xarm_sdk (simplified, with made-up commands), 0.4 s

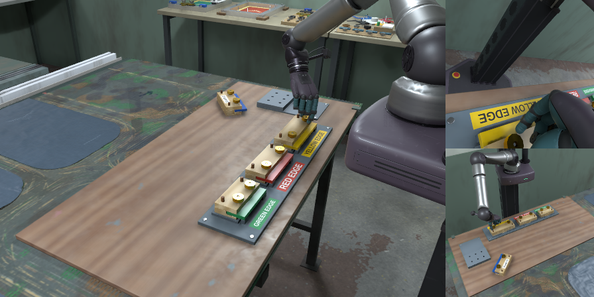R 433 -246 61, 1 0 -100, -80 60 -1, 19, tips 16 23 125, 15 71 126, 6 43 74, -10 41 66, -22 39 60. Base. Camera -96 808 602, 55 -67 -50, -77 -64 1
arm.set_servo_cartesian([433.0, -246.4, 60.9, -179.7, 0.3, -126.5])
arm.set_gripper_position(170)
arm.move_thumb(15.5, 22.9, 124.6)
arm.move_index(15.2, 70.9, 125.6)
arm.move_middle(6.2, 43.3, 74.1)
arm.move_ring(-9.8, 40.7, 65.6)
arm.move_little(-21.6, 39.0, 59.6)
base.move(0.0, 0.0, 0.0)

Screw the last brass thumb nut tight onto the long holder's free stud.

arm.set_servo_cartesian([434.5, -247.1, 59.6, -179.8, 0.1, -123.2])
arm.set_gripper_position(171)
arm.move_thumb(15.4, 23.0, 124.6)
arm.move_index(15.3, 70.5, 125.7)
arm.move_middle(6.1, 43.4, 74.4)
arm.move_ring(-9.8, 40.9, 65.2)
arm.move_little(-20.9, 39.8, 59.2)
base.move(0.0, -0.1, 0.0)
